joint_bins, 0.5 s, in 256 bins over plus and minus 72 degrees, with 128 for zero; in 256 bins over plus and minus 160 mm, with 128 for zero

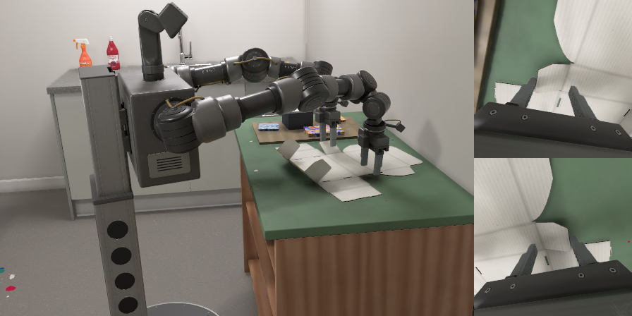R joints 102 -2 -137 34 -67 48 -48, 700 -170 45, 0 7 -100, 0 -100 -7, 65. L joints 103 -7 -142 36 -60 52 -36, 698 117 45, 0 -7 -100, 2 -100 7, 65. Torso joints 645. Base. Camera -154 -1461 652, 28 89 -35, 95 -31 -4

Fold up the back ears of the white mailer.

130 143 152 137 130 126 127 74 130 145 159 139 126 118 124 73 128 128 128 128
